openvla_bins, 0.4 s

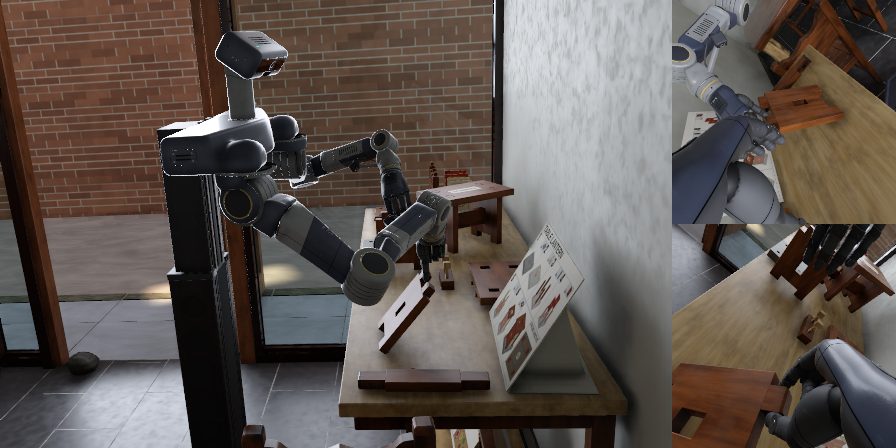R 231 128 1682, 7 96 28, 6 -28 96, 13, tips 15 28 124, 16 66 125, 6 45 63, -10 43 56, -22 42 51. L 175 -9 1855, 28 93 24, 11 -28 95, 92, tips 15 6 124, 21 -100 125, 4 -101 125, -12 -101 122, -28 -100 104. Base. Camera 1565, -6 -96 -28

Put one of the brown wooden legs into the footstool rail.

89 112 126 128 128 128 0 128 128 128 128 128 128 128 128 128 128 128 128 128 128 128 128 128 128 128 128 128 243 128 128 128 128 128 128 128 128 128 128 128 128 128 128 128 128 128 128
